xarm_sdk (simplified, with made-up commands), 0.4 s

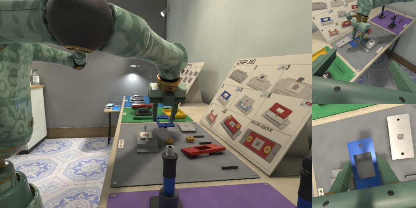R 569 -250 59, 13 40 -91, 96 -30 0, 51. L 400 -8 280, 37 -78 -50, -93 -31 -21, 110. Camera 266 -801 220, 44 88 -18, 90 -44 2
right.set_servo_cartesian([568.7, -250.0, 59.0, 179.8, -24.6, 72.9])
right.set_gripper_position(395)
left.set_servo_cartesian([399.6, -7.6, 280.0, -157.4, -57.4, -90.7])
left.set_gripper_position(850)

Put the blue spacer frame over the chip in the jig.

right.set_servo_cartesian([503.0, -288.4, 75.3, 180.1, -21.5, 71.7])
right.set_gripper_position(371)
left.set_servo_cartesian([399.1, -7.7, 280.1, -157.3, -57.4, -90.8])
